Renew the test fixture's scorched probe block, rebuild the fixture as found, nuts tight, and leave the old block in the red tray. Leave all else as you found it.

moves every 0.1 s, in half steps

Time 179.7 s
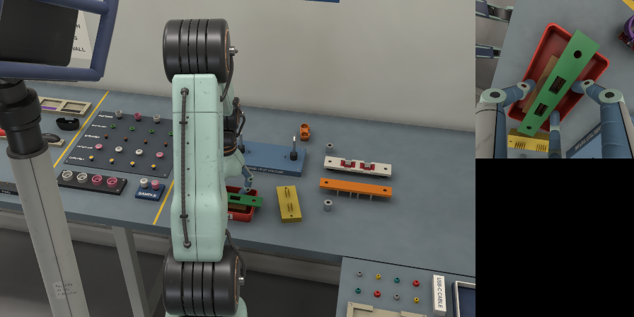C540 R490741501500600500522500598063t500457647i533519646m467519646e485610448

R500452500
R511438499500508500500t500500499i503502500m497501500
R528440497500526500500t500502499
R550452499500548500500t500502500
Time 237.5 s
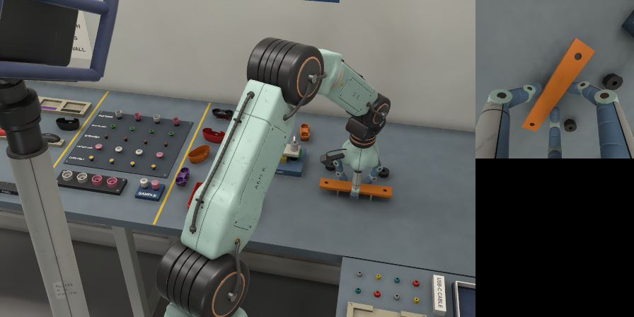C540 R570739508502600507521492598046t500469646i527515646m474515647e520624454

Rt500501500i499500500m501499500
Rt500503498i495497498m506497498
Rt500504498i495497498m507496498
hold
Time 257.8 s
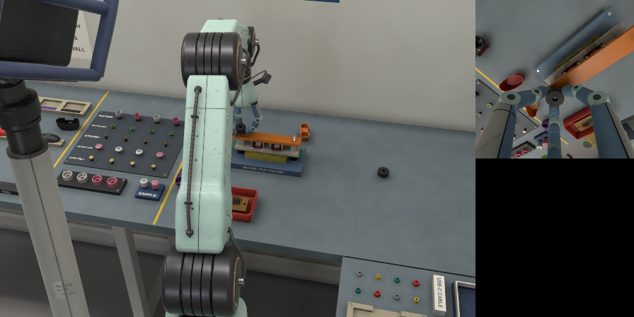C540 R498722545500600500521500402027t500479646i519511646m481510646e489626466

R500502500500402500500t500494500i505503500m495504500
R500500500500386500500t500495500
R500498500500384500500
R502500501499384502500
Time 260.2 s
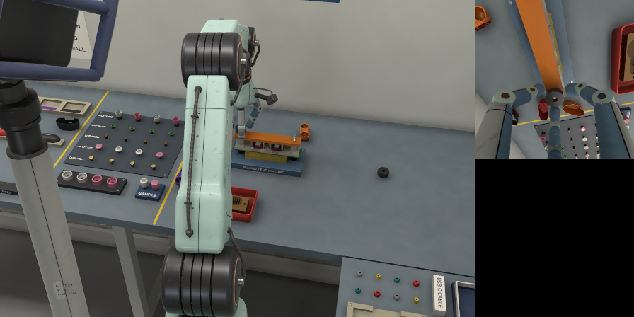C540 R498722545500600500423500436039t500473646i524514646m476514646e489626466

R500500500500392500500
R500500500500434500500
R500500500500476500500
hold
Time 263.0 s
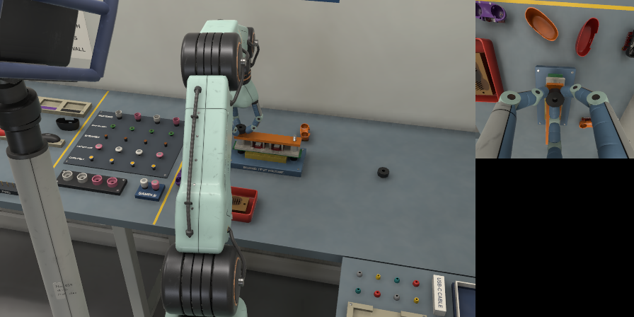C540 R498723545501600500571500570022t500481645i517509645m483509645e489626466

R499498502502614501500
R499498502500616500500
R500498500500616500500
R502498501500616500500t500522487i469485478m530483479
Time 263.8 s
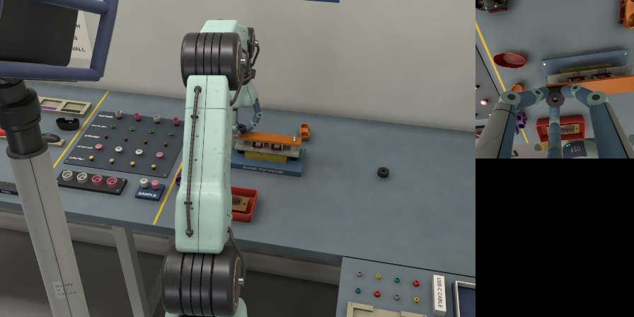C540 R498723545500600500556500417022t500482645i517509645m483510645e489626466

R500498500500608500500
R500498500500566500500
R501498498500522500500i468485477m530483478
Rt500520489i470487480m528485481
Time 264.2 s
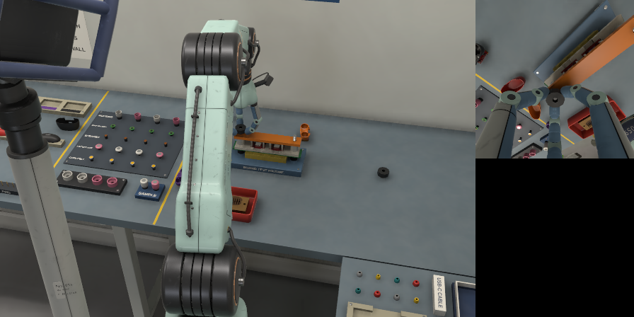C540 R498723545500600500508500400022t500482645i517509645m483509645e489626466

Rt500515493i476491487m522488487
Rt500513494i480492490m518490490
R500498500500498500500t500505498i493497497m507496497
R500500500500494500500t500499500i501500500m499500500
R500500500500486500500t500497500i502501500m498501500
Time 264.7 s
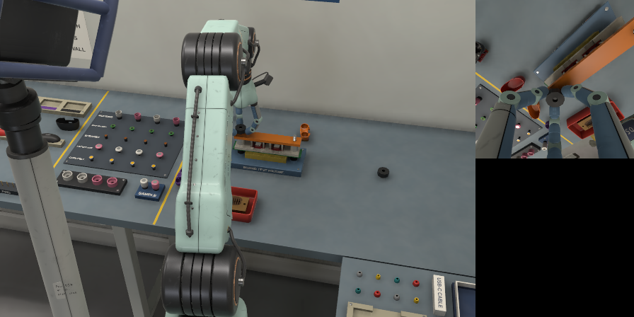C540 R498723545500600500512500401026t500480646i519510646m481510646e489626466

R500500500500470500500t500496500i504502500m496502500
R500500500500436500500t500494500i505503500m495504500
R501500498500402500500i505503500m495504500
R501500498500388500500t500496501m497502501
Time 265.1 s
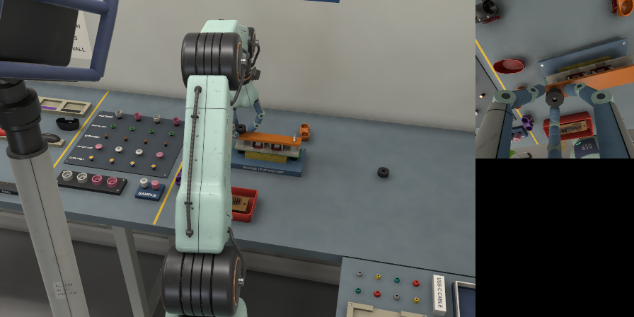C540 R499723545500600500563500422038t500474646i523513646m476514646e489626466

R500500500500384500500
R500500500500384500500
R500500500499386502500t500499500
R500500500499386502500
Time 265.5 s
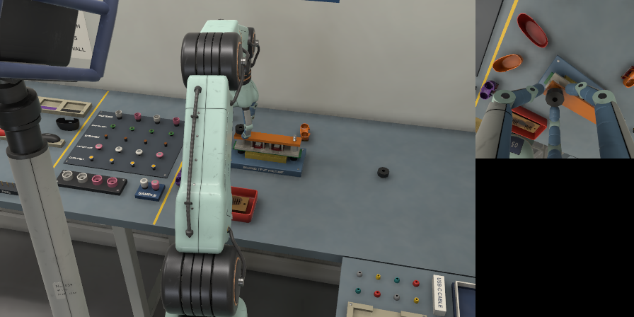C540 R498723545500600500600500499040t500472646i525514646m475514647e489626466

R500500500500384500500
R500500500500384500500
R500500500500386500500
R500500500500384500500
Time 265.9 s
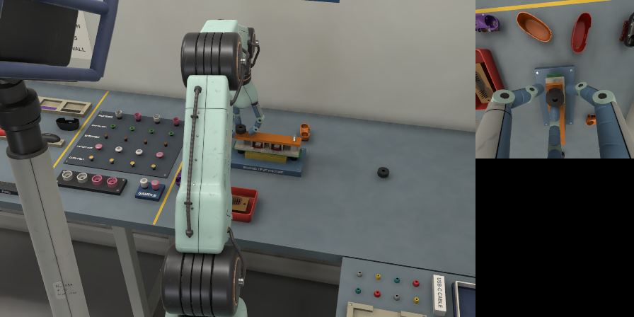C540 R498723545500600500565500576040t500472646i525514646m475514647e489626466

R500500500500384500500
R500500500500386500500
R500500500498384499500
R499500502498386499500
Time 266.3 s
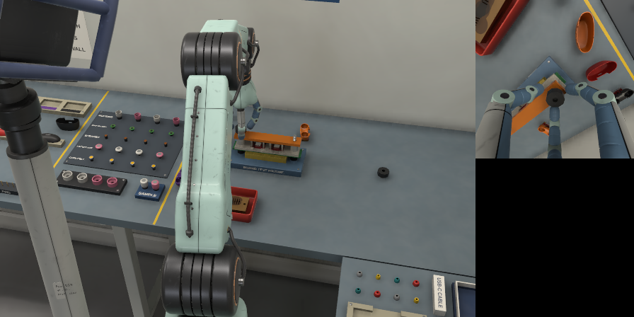C540 R498723545501600500482500598040t500472646i525514646m475514647e489626466

R499500502499384502500
R500500500499384502500
R501500498500386500500
R500500500500386500500
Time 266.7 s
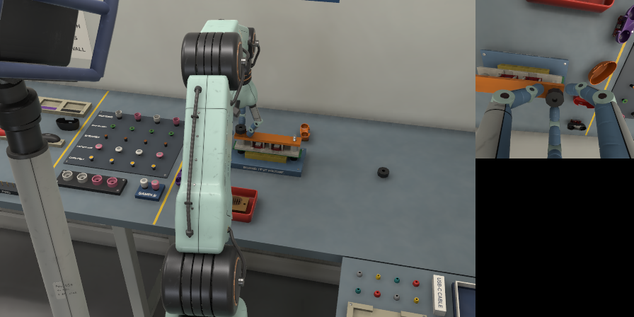C540 R498723545500600500413500548040t500472646i525514646m475514647e489626466

R500500500500384500500
R500500500500386500500
R500500500500386500500
R500500500500384500500
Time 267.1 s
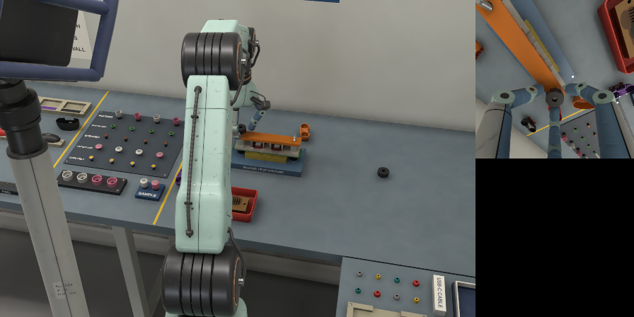C540 R498723545500600500406500465040t500472646i525514646m475514647e489626466

R500500500500384500500
R500500500500384500500
R500500500500392500500
R500500500500434500500
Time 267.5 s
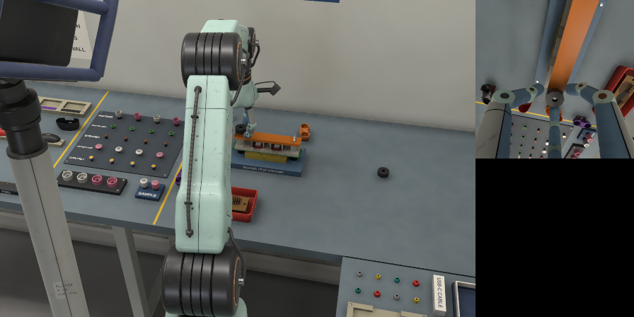C540 R498723545500600500461500408040t500472646i525514646m475514647e489626466

R500500500500476500500
hold
hold
Rt500504501i497498501m505497500
R500500500500502500500
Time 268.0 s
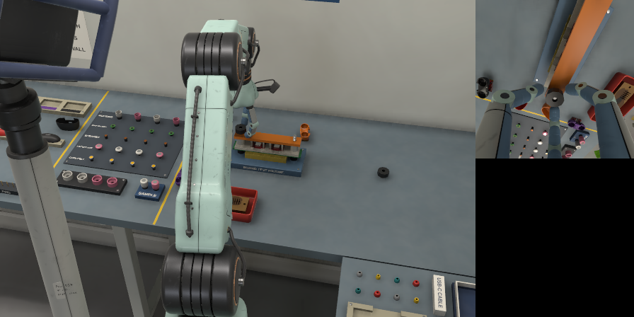C540 R498723545500600500465500406039t500472646i524514646m476513647e489626466

R500500500500504500500t500505500i496498500m505497500
R500500500500508500500t500506500i495497500m505498500
R500500500500518500500t500505498i494497498m506497498
R500500500500532500500t500517492i479488489m521488488
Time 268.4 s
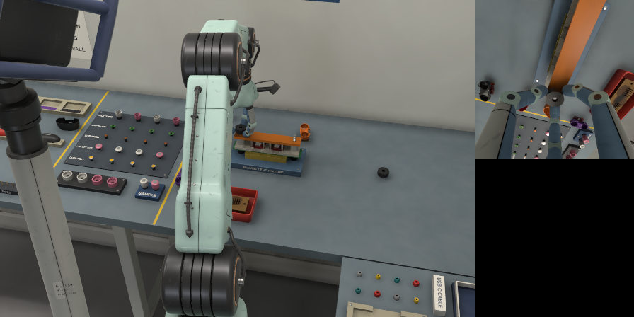C540 R498723545500600500458500409027t500479647i519511647m482511647e489626466

R500500500500564500500t500518491i478488487m522487486
R500500500500598500500t500514493i482491490m518488489
R500498500500614500500t500515493i481491489m519487488
R500498500501616498500t500518491i478489486m522485485
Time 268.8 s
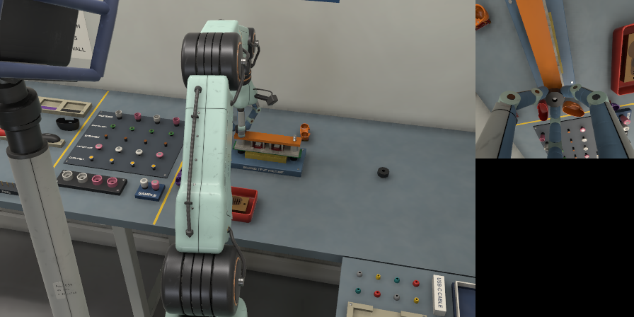C540 R498723545500600500411500454023t500480646i518509645m484511646e489626466

R500498500501614498500t500520490i475487484m525483483
R501498498500614500500t500521488i473486482m526482481
R500498500500616500500t500522488
R500498500500614500500i474487483
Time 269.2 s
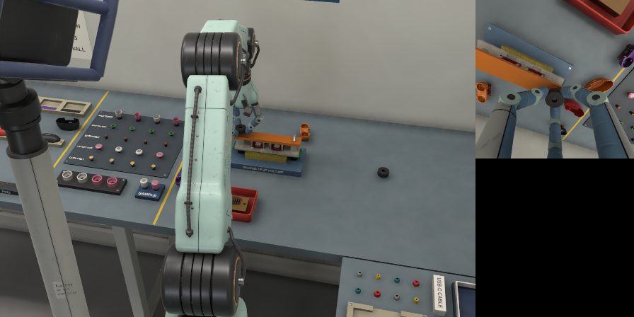C540 R498723545500600500407500538022t500481645i517509645m484511646e489626466

R500498500500616500500
R500498500500616500500
R500498500500614500500
R500498500500616500500
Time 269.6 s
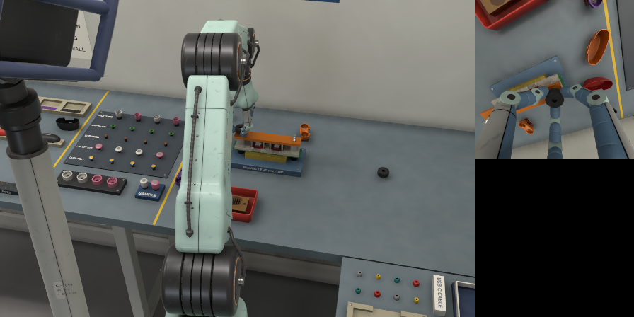C540 R498723545500600500470500595022t500481645i517509645m484511646e489626466

R500498500500616500500m526481480
R500498500501614498500
R501498498501614498500
R501498498502614501500
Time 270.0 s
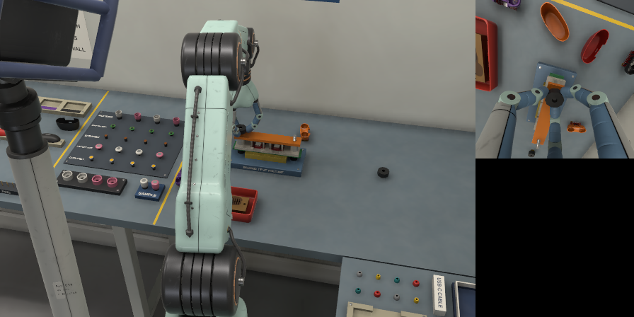C540 R498723545501600500554500584022t500481645i516509645m483510646e489626466

R500498500502616501500
R500498500500614500500
R500498500500614500500
R500498500500614500500
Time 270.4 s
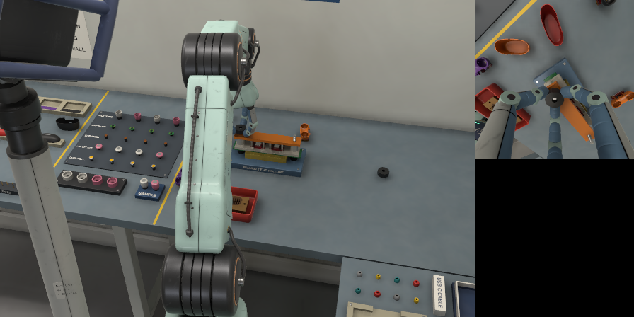C540 R499723545500600500599500512022t500481645i516509645m483510646e489626466

R498498499501614498500
R498498499501616498500
R500498500500614500500
R500498500500614500500
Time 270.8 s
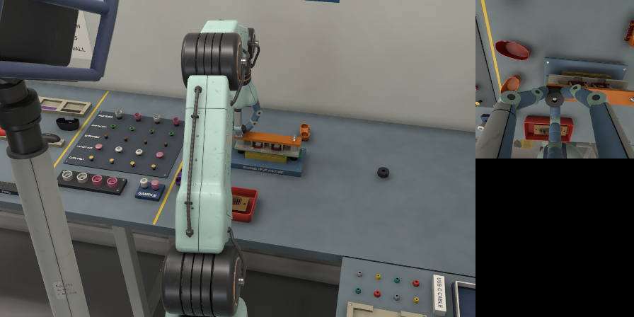C540 R499723545500600500573500432022t500481645i516510645m483510646e489626466

R498498499501616498500
R498498499501606498500i474486483m526480480
R500498500500568500500
hold
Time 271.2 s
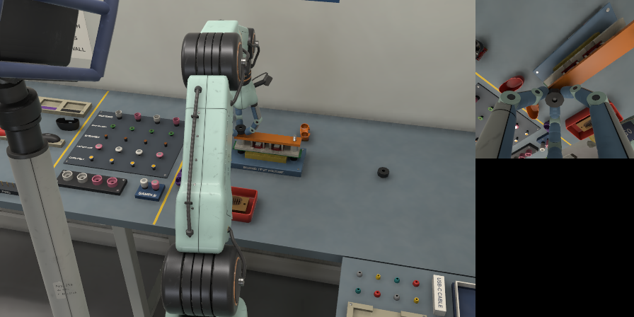C540 R499723545500600500509500400022t500481645i516509645m483510646e489626466

Rt500520490i477488486m524482483
Rt500515493i482491490m519485488
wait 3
R500496500
Rt500515493i483491491m518485488
hold
hold
Rt500507497i491495496m510493495
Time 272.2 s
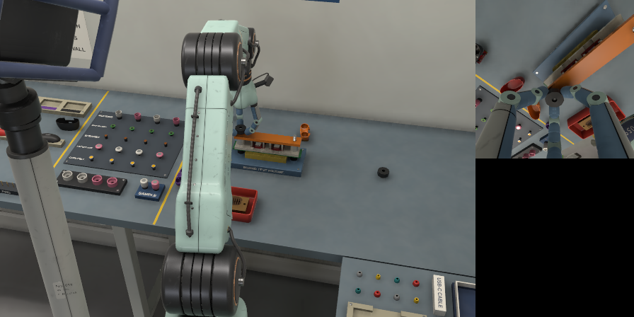C540 R499723545500600500508500400023t500480646i517510645m482509646e489626466

R500498500500494500500t500501500i499500500m501500500
R500498500500484500500t500498500i502501500m498501500
R500498500500470500500t500496500i503502500m497502500
R498498499500436500500t500494500i505502500m495503500
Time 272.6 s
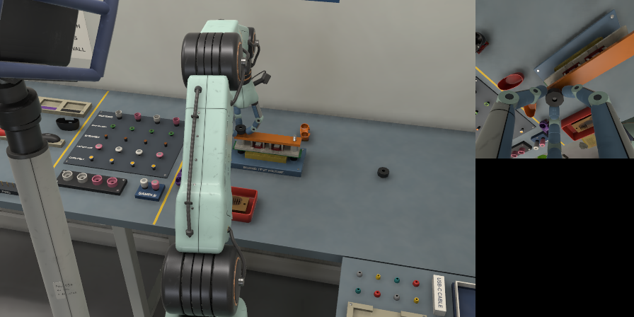C540 R499723545500600500527500404030t500477646i519512646m480511647e489626466

R498500499500402500500t500494500i505502500
R500502500500388500500t500497500
R500502500500386500500
R500500500499386502500i501501501m500501500
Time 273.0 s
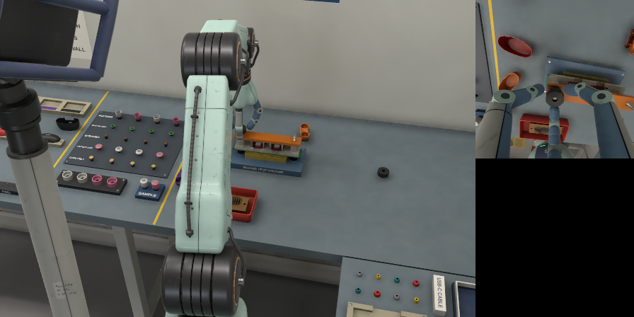C540 R498723545500600500590500457038t500472646i523513646m476513647e489626466

R500500500499384502500
R502500499500386500500
R501500498500384500500
R500500500500386500500
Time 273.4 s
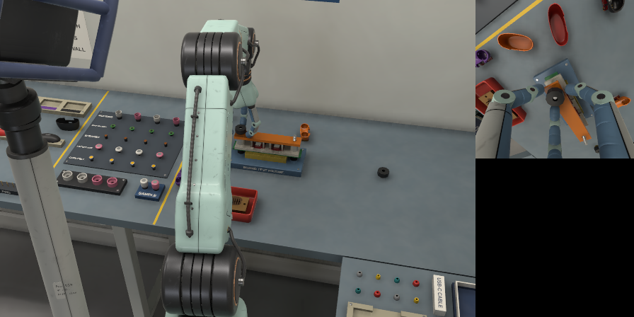C540 R498723545500600500591500542039t500472646i524514647m476514647e489626466

R499500502500386500500
R500500500500384500500
R500500500500384500500
R500500500498384499500
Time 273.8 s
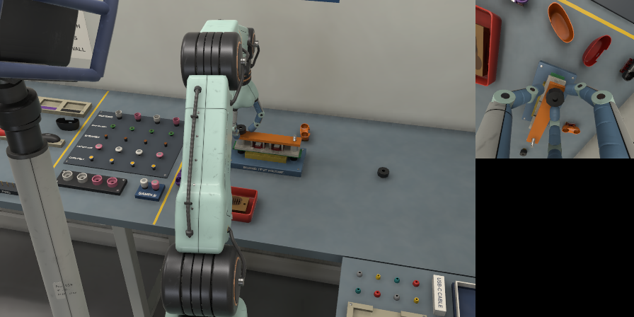C540 R498723545500600500526499597039t500472646i524514647m476514647e489626466

R500500500498386499500
R500500500499384502500
R500500500499384502500
R500500500500384500500
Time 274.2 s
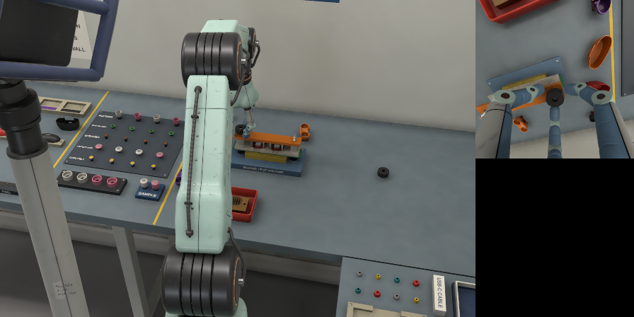C540 R498723545500600500442500581039t500472646i524514647m476514647e489626466

R500500500500386500500
R500500500500384500500
R500500500500386500500
R500500500500386500500
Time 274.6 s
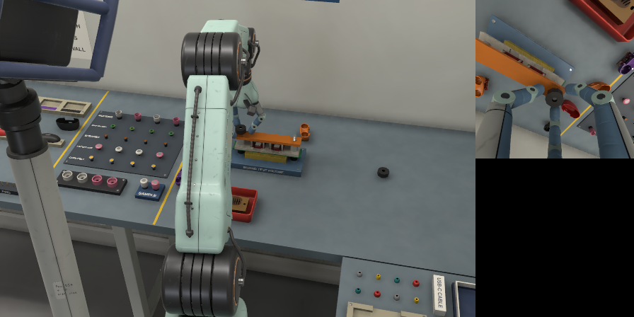C540 R498723545500600500400500507039t500472646i524514647m476514647e489626466

R500500500500384500500
R500500500500386500500
R500500500500386500500
R500500500500386500500
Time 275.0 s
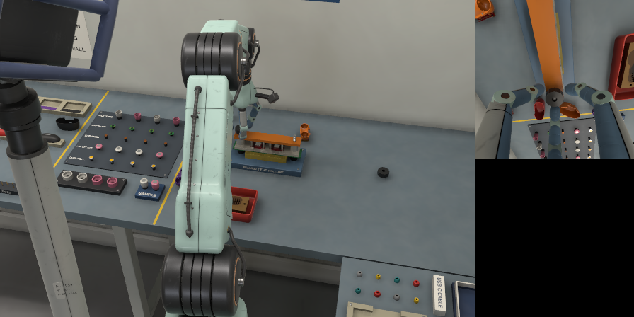C540 R498723545500600500431500428039t500472646i524514647m476514647e489626466

R500500500500390500500
R500500500500432500500
hold
hold
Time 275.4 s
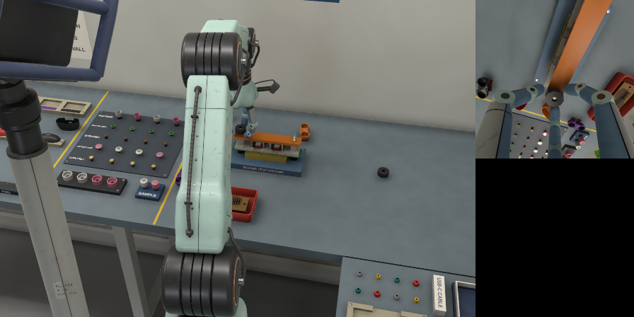C540 R498723545500600500465500406039t500472646i524514647m476514647e489626466

R500500500500500500500
hold
Rt500504501i495497500m505497500
R500500500500502500500
Rt500504500i495497500m505497500
R500500500500504500500i498498499m502499499
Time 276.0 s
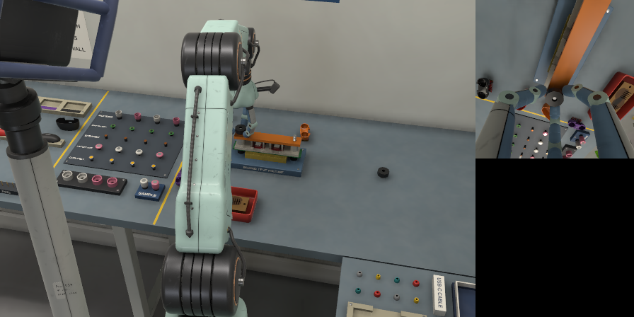C540 R498723545500600500464500407029t500477647i519511647m481511647e489626466

R500500500500508500500t500511496i487492494m513493494
R500500500500516500500t500520491i476486486m524486486
R500500500500532500500t500528484i467481475m533481475
R500498500500566500500t500526485i468482476m531481477
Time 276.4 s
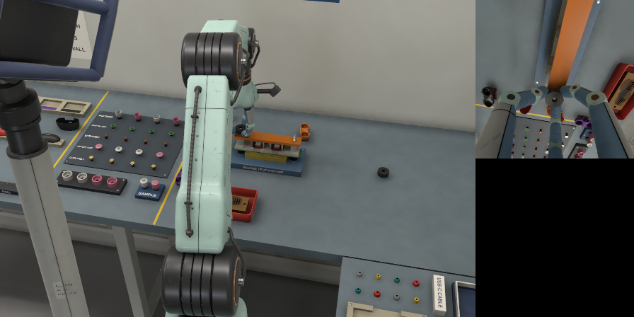C540 R498723545500600500446500416022t500480646i517508646m485511645e489626466

R500498500500598500500t500523487i471485480m527481480
R500498500500610500500t500521489i472487482m524482482
R500498500501614498500t500520490i473488483m523482484
R500498500501616498500i474488484m522482484
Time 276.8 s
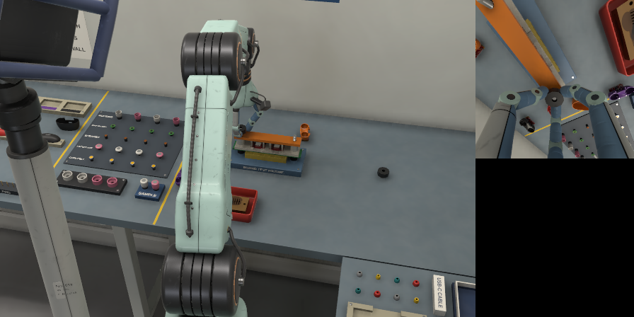C540 R498723545501600500401501484022t500480646i517508646m485511646e489626466

R500498500500616500500t500519490i474489484
R502498501500614500500i475489485m521483485
R502498501500616500500
R501498498500616500500t500518491i476489485m520483486
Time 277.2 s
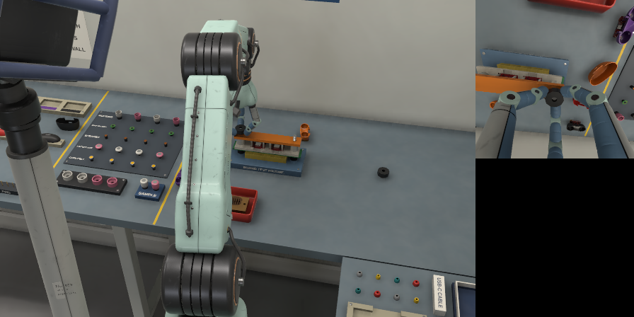C540 R498723545500600500425500566022t500480646i517509646m484511646e489626466

R501498498500616500500
R500498500500614500500
R501498498500614500500
R501498498500614500500
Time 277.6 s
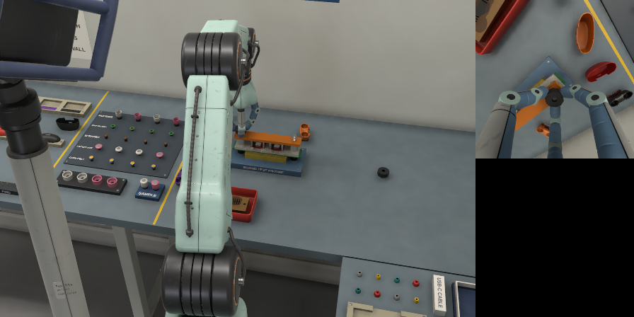C540 R498723545500600500502500600023t500480646i516509646m484511646e489626466

R501498498500616500500
R501498498501616498500
R501498498500614500500
R501498498500616500500
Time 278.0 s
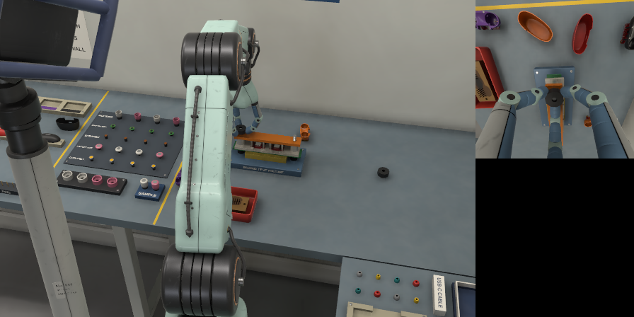C540 R498723545500600500578500562023t500480646i516509646m484510646e489626466

R501498498500616500500
R501498498500614500500
R501498498500614500500i476490486m521483485
R499498498500614500500
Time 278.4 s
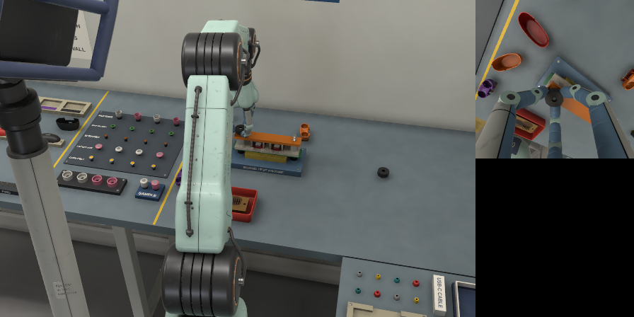C540 R499723545500600500598500480023t500480646i516509646m484510646e489626466

R499498498501616498500
R500498500501616498500
R498498499500614500500
R498498499500616500500
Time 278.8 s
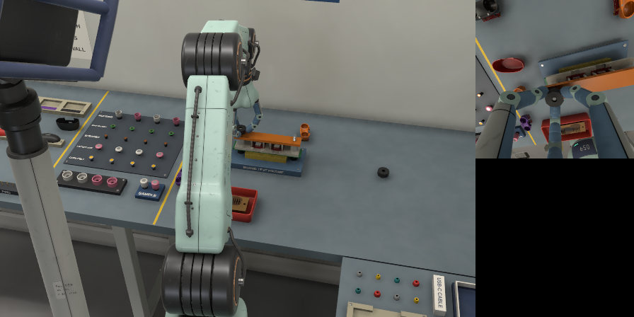C540 R499723545500600500547500412023t500480646i516510646m484510646e489626466

R500498500500608500500
R500498500500566500500
hold
R498498499501504498500
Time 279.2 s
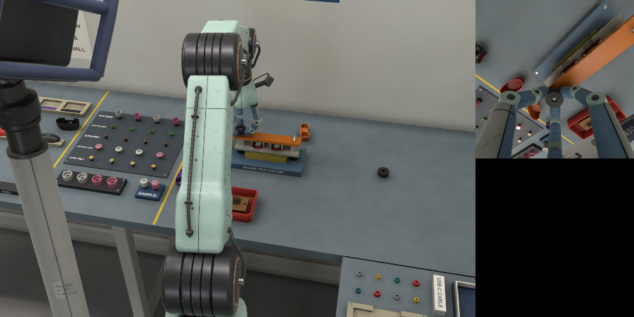C540 R499723545500600500508500400023t500480646i516510646m483510646e489626466

hold
hold
R500498500500496500500t500514494i482492490m517487490
R500498500500492500500t500505498i494497497m506495497
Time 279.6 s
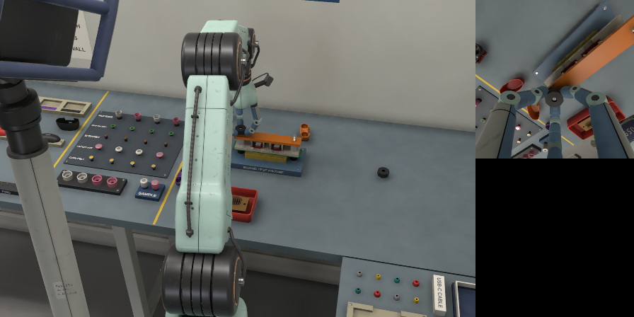C540 R499723545501600500509500400023t500480646i516510646m483510646e489626466

R500498500500486500500t500499500i501500500m499501500
R500498500500470500500t500497500i503501500m498502500
R500500500499436502500t500495500i504502500m496503500
R500500500499402502500t500494500i506503500m495503500
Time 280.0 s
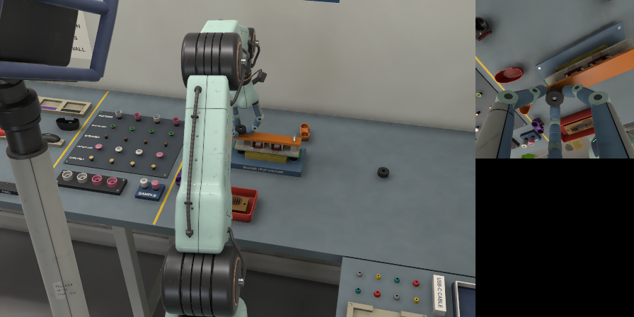C540 R499723545500600500544500410031t500475646i520512646m480512646e489626466

R500500500500388500500t500496500i506503500
R500500500500384500500i504502500
R500500500500384500500
R500502500500384500500
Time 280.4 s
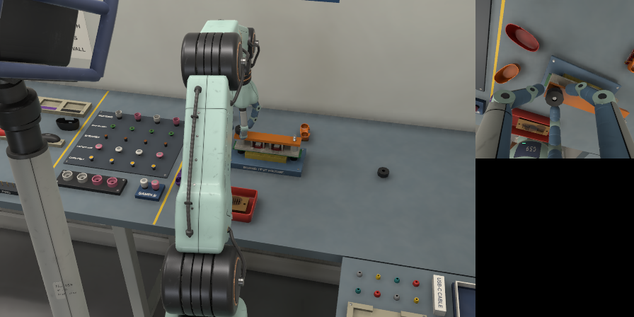C540 R499723545500600500597500477039t500472646i524514646m477514646e489626466

R500500500500384500500
R500500500500384500500
R500500500499386502500
R500500500498386501500
